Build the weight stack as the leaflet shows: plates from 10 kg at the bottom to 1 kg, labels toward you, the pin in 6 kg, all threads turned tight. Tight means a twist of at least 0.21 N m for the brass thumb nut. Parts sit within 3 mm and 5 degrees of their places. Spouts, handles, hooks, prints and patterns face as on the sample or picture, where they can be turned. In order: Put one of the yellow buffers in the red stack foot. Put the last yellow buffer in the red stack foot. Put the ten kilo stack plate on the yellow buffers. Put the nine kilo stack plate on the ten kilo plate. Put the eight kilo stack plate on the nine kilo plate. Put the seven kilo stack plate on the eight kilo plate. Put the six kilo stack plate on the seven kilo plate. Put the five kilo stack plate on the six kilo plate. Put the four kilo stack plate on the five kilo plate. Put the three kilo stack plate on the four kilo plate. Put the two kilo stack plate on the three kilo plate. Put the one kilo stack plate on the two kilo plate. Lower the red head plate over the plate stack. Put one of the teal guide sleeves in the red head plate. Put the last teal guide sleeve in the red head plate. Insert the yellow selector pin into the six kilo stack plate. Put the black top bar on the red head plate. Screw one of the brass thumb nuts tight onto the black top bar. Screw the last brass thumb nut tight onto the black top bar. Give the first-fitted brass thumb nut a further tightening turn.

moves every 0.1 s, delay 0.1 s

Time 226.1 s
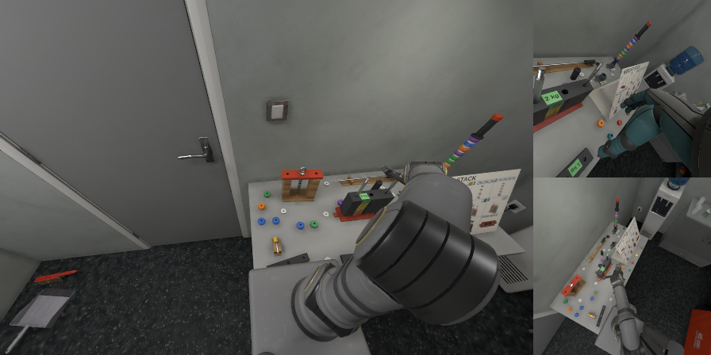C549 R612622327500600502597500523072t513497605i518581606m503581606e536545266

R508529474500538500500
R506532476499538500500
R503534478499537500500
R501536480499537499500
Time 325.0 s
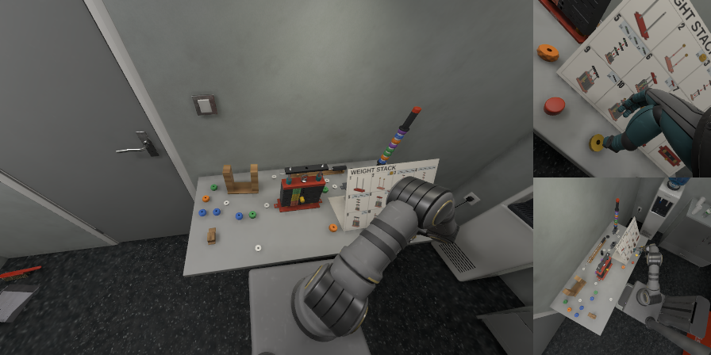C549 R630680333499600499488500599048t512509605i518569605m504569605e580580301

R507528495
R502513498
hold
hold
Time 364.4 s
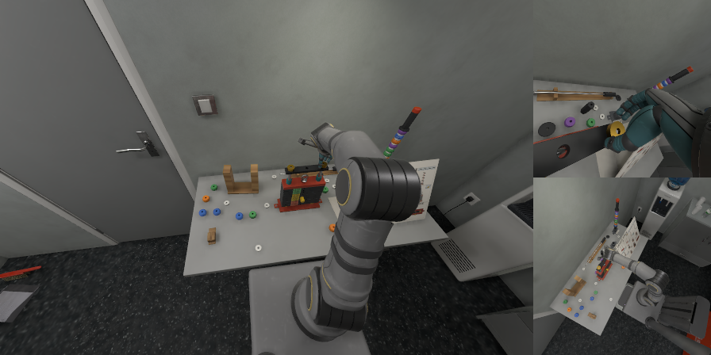C549 R560626385500600500570500571042t512508605i518562605m503563605e538551292

R510499514t503507500
R515500510t501507500
R517500503t499508500
R518500497t497508499
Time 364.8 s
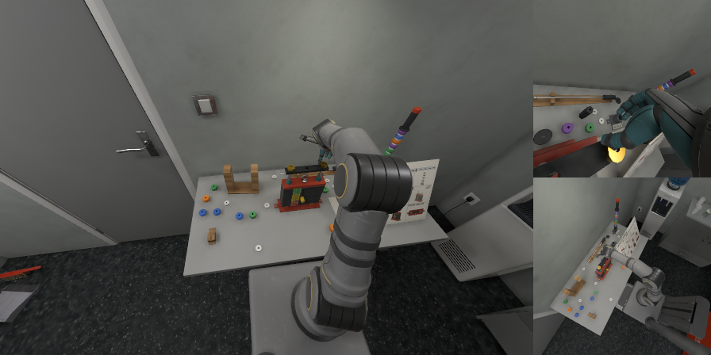C549 R563626389500600500570500571037t518512605i518562605m503563605e540552295

R516500490t494507499
R512500485t492504499
R505501482t491500500
R499501482t492495500
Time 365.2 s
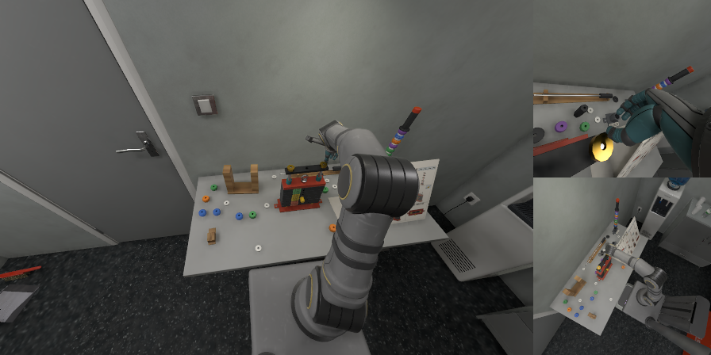C549 R567626385500600500570500571026t514524603i518562605m503563605e540551292

R492501485t494493501
R486501489t497491501
R481500494t500491501
R479500497t502493501
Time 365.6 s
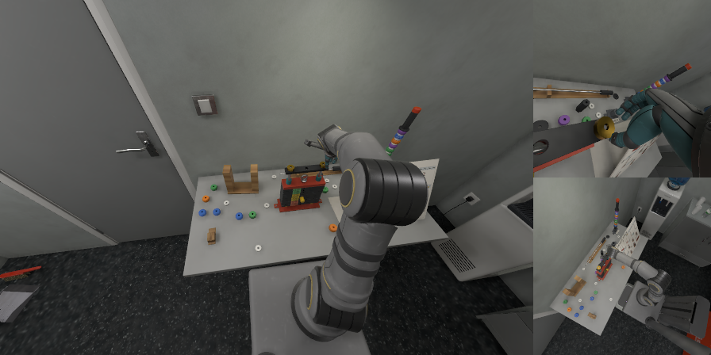C549 R563626381500600500570500571033t507517604i518562605m503563605e538549288

R485500499t504495501
R493500500t504500500
Rt503502500
Rt502503500
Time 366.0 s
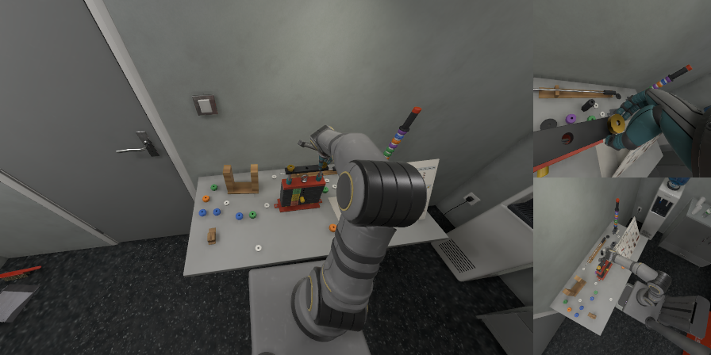C549 R559626381500600500570500571036t512514605i518562605m503563605e537549288

hold
R501500501
R501500508
R501500516
R503500520
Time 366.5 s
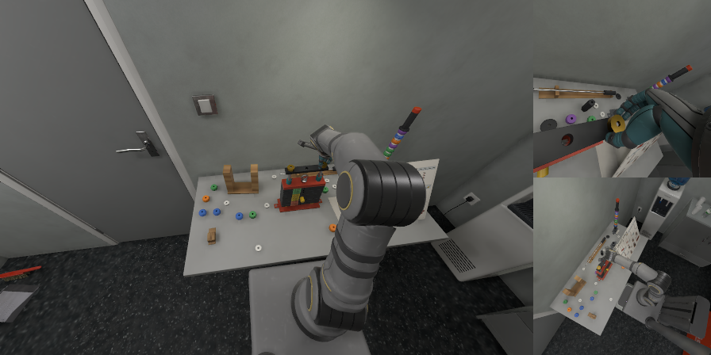C549 R559626381500600500570500571034t513516605i518562605m503563605e537549289

R506500519
R511500515t501505499
R515500510t500507499
R518499504t498508499
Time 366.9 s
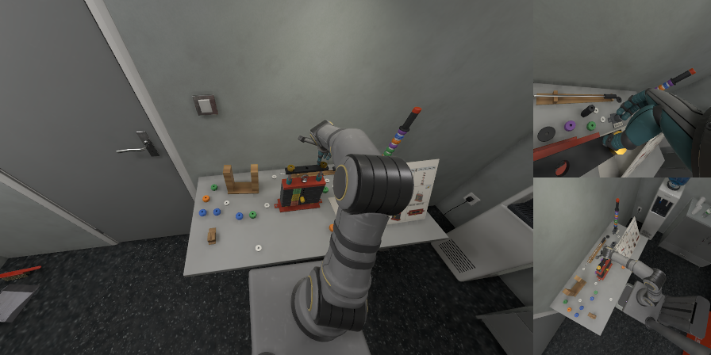C549 R561626388500600500570500571039t515511605i518562605m503563605e539552294

R519500497t496508499
R517500490t494506499
R512500485t493502500
R506500480t493498500
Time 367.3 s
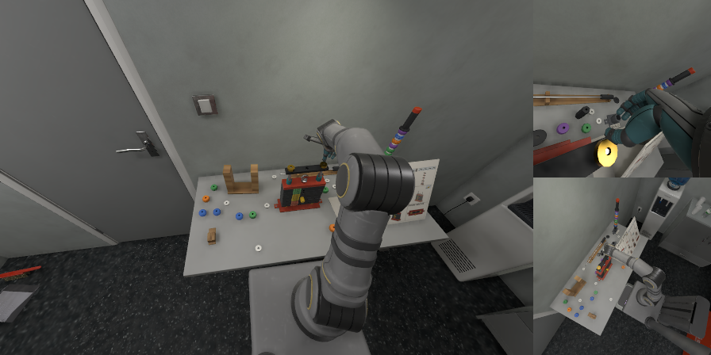C549 R566626387500600500570500571028t516522603i518562605m503563605e540551293

R502500478t494495501
R493500479t497493501
R485500484t501496501
R479500495t503497500
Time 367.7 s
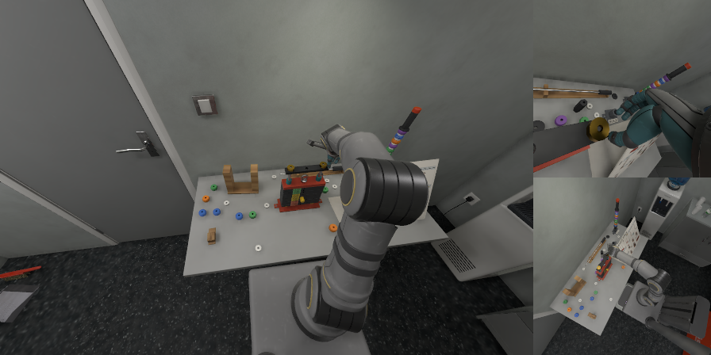C549 R566626380500600500570500571032t509518604i518562605m503563605e538549287

R478500504
R485500507
hold
hold
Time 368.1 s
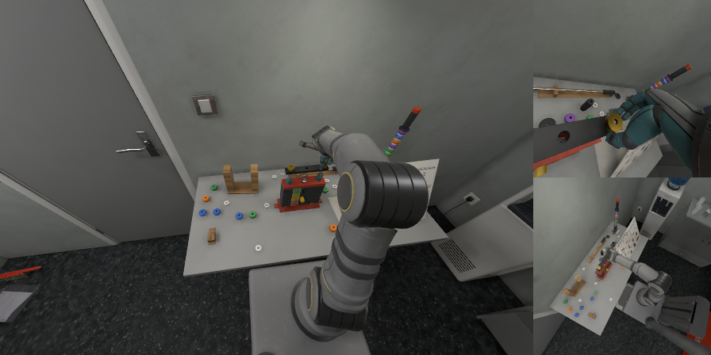C549 R559626380500600500570500571034t512516604i518562605m503563605e537549287

hold
R500492500t500497500i500503500m500503500
R500485500t500496500i500504500m500504500
R500480500
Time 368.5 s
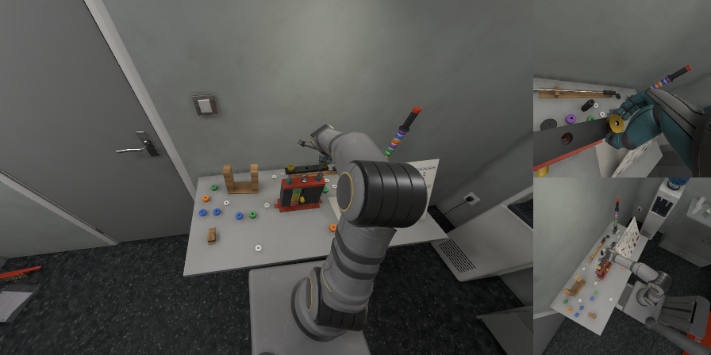C549 R559624380500600500570500571037t512515604i518564605m503564605e537549287

R501481500
R500487501
hold
hold
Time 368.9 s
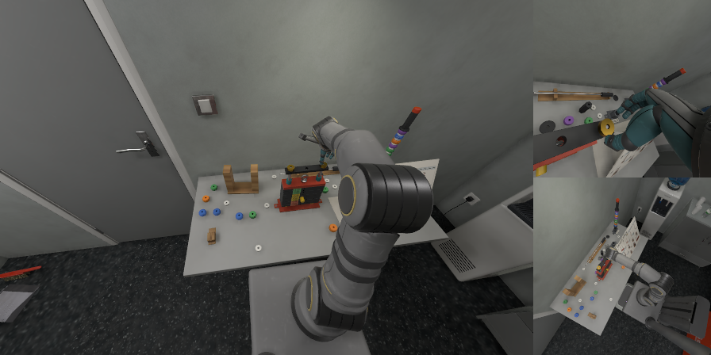C549 R559618380500600500570500571042t512512604i518566605m503566605e537548285

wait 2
Ri499502500
Rt500495501i498507501m500491496
Rt500487501i497515501m501478483
Rt500481500i496517500m501473468
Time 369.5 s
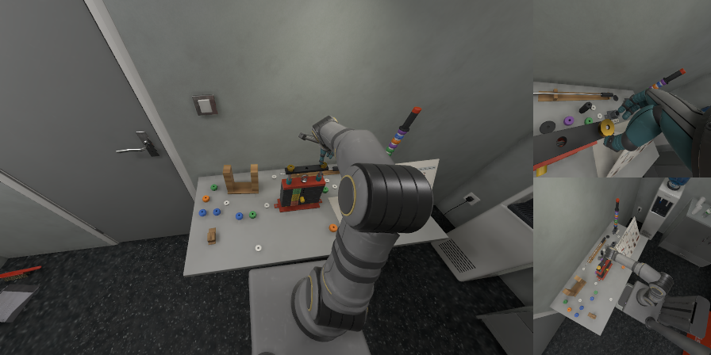C549 R559618381500600500570500571046t512507605i516574606m504556600e537548285

Rt501483498i497515497m501481464
hold
hold
Rm501500496
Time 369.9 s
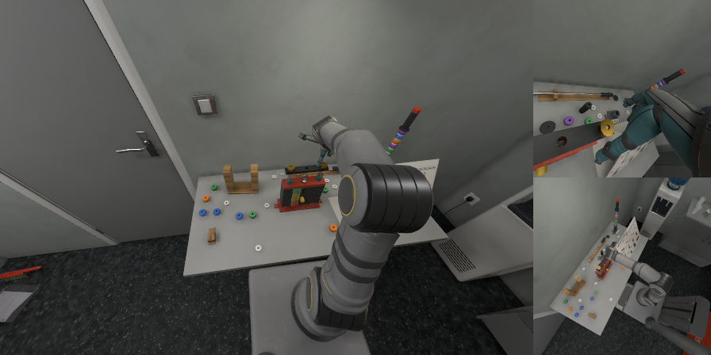C549 R559618381500600500570500571060t513491603i513589604m505537564e537548285

hold
Rm500500499
Rt500503501i500497501
R501500500500496500500t500511501i500487502
R501501500500489500500t500516501i500482502
R501502500500480500500t500514501i500485501
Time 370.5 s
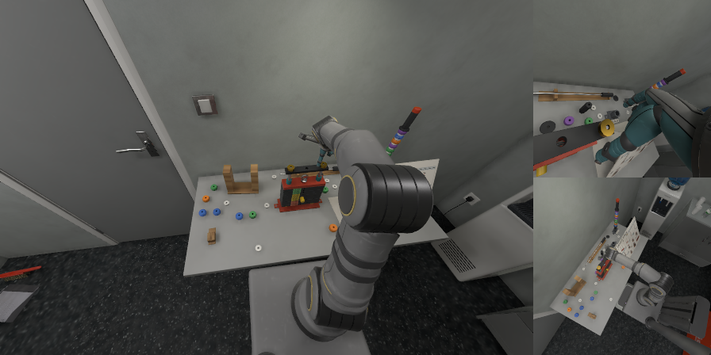C549 R559618380500600500568500573050t513497604i513581605m505537563e537548285

R500504500500473500500t499512500i499488500
R500504501500468500500t500503500i500499500
R501504501500466500500t500507500i500495500m500500499
R501504501500465500500t500502500i500497500m500499500
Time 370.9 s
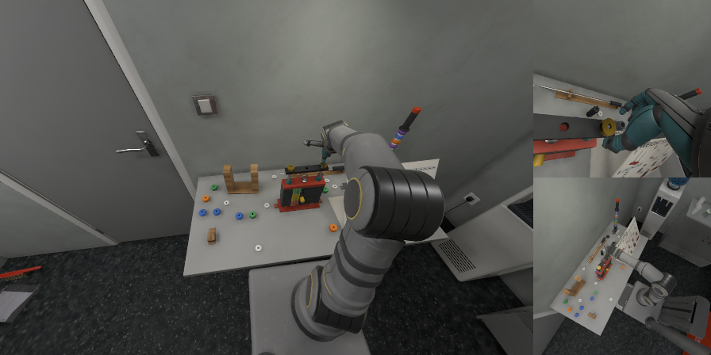C549 R559620381500600500540500592032t513509605i513569606m505537563e539547282

R501504501500465500500t500503500
R501504501500465500500t500500499
R501504501501464500500t500505499i500494499m500500499
R500504501501464501500t500502500i500499500m500501500e523507509
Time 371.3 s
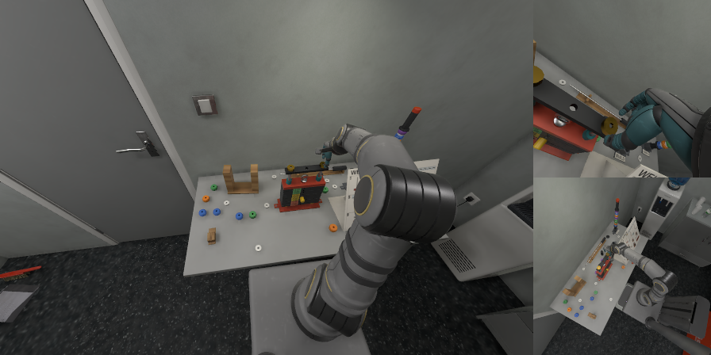C549 R559621381500600499498501600026t513512604i513565606m505536563e544548284

R500504501501464501500e525509511
R500504500500465500500e526511513
R500504500500465500500
R500506501500471500500
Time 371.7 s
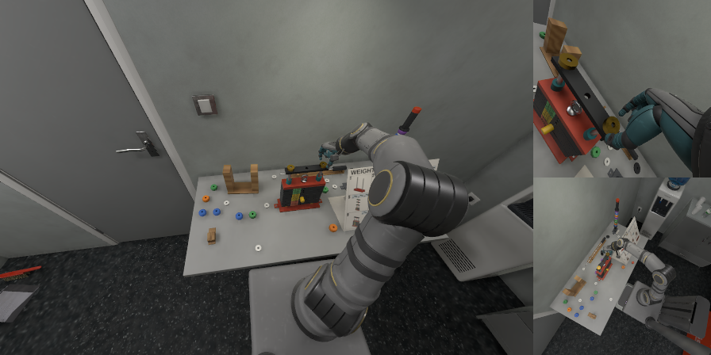C549 R559623381500600500455500589024t513514604i513564606m505537562e553552288

R501509501500479500500
R500509500500488500500
hold
hold
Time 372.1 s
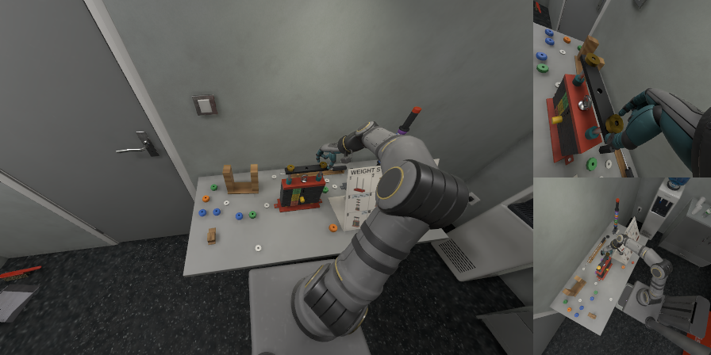C549 R559626381500600500434500575024t513514605i513564606m505537562e558555291

hold
Rt500504500i500496500
R500500501t500505500i500494500
R500500501500501500500i500494500
Rt500504500i500494500
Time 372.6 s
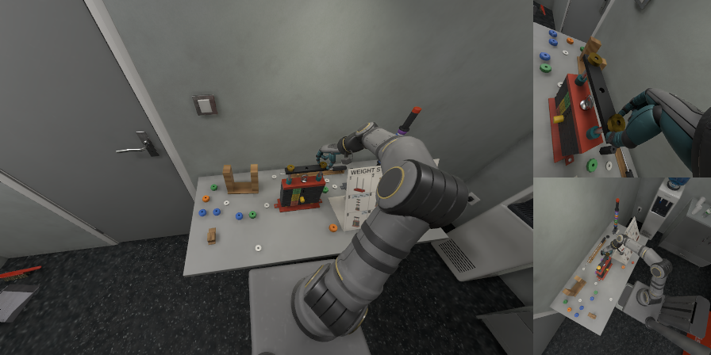C549 R559626381500600500434500575018t513518605i513559606m505537562e558555292

Rt500504500i500494500
R500500500500502500500t500504500i500498500
R501500500500507500500t500501500i500496499
R501500500500513500500t501514496i502483494m500500498
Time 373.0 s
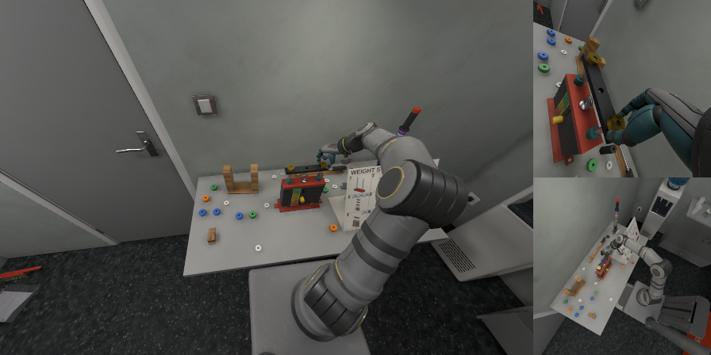C549 R559626381500600500437500578015t513520605i513558606m505537563e557555291

R500500500500517500500t503528490i505470487m500500497
R500499500500519500500t504536483i507463480
R501499500500519500500m500500497
R501499500500519500500t505536483
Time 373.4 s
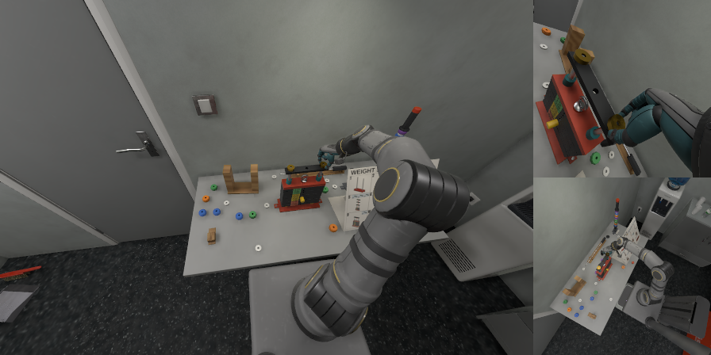C549 R559626381500600500456500590012t512522604i513555605m505537559e553552288

R501499500500519500500m500500497
R500499500500519500500
R500499500500519500500
R500499500500519499500t507536482m500500498
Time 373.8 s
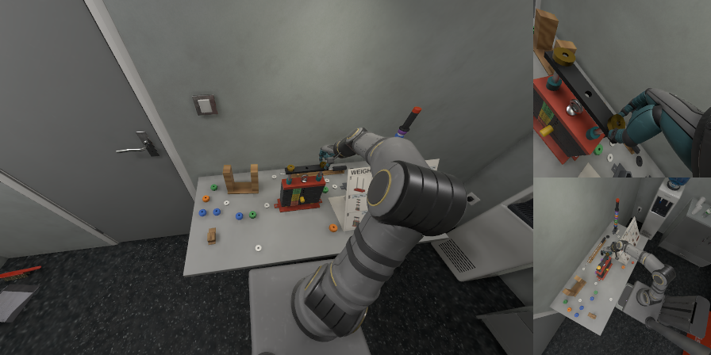C549 R559626381500600500478500598012t511522604i513555605m505537557e548550286

R501499500500517500500
R501499500500515500500
R501499500500513500500m500500498
R500499500500513499500
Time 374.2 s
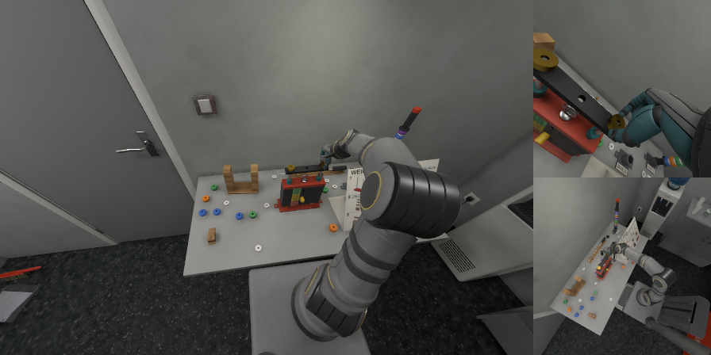C549 R559626381500600500498500600012t512522604i513555605m505537555e545549285

R500499500500513500500
R500499500500513500500
R500499500500513500500
R500499500500513500500
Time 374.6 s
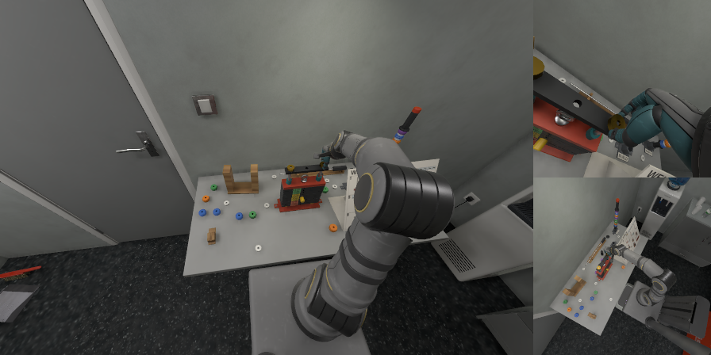C549 R559626381500600500514500599012t511522604i513555605m505537553e542548284

R500499500500513500500
R501499500500513500500
R501499500500513500500
R501499500500513500500
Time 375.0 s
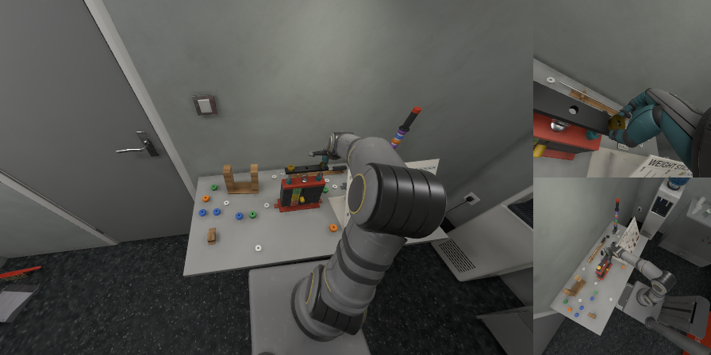C549 R559626381500600500529500596012t510522604i514555605m505537553e540548284

R501499500500513500500
R501499500500512500500t510536482m500501499
R501499500500510500500
R501499500500507500500
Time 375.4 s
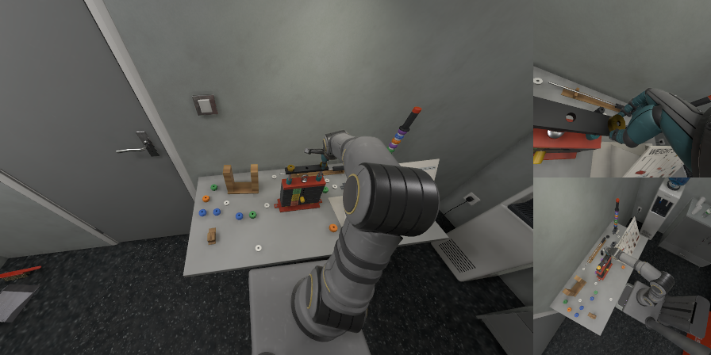C549 R559626381500600500543500590012t509522604i514555605m505538553e538548285

R501499500500506500500
R501499500500505500500
R501499500499505500500t512536482
R501499500499505500500
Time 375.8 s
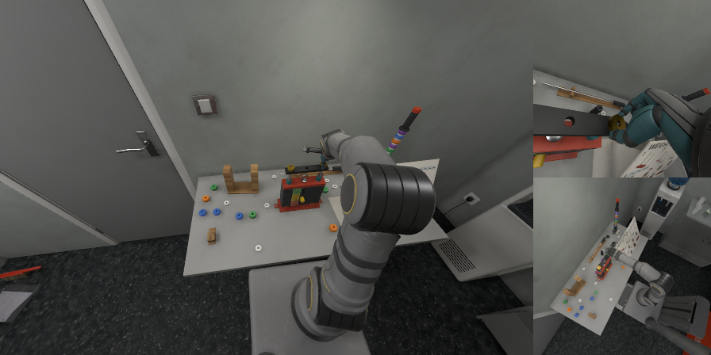C549 R559626381500600500549500587012t510522604i514555605m505538553e538548285

R501499500500504500500
R500499500500504500500
R500499500500505500500
R500499500500505500500
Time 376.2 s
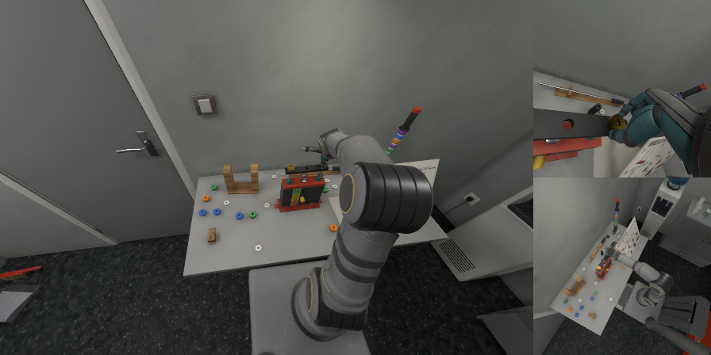C549 R559626381500600500553500585012t510522604i514555605m505538553e537548286

R500499500500505500500
R500499500500505500500
R500499500500505500500
R500499500500505500500t512536481i506465481
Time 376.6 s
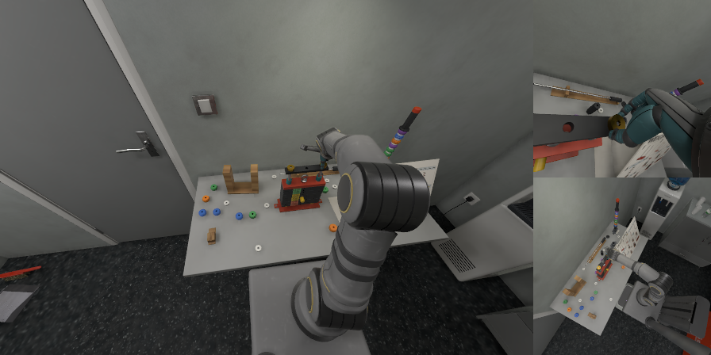C549 R559626381500600500557500582012t510522604i514555605m505538553e537548286

R500499500500505500500
R500499500500505500500
R500499500500505500500
R500499500500505500500
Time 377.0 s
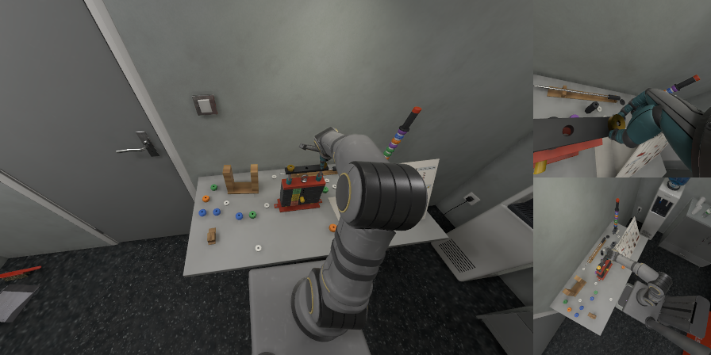C549 R559626381500600500562500579012t510522604i514555605m505538553e536549286

R500500500500500500500
Rt514536481i507465481
hold
hold
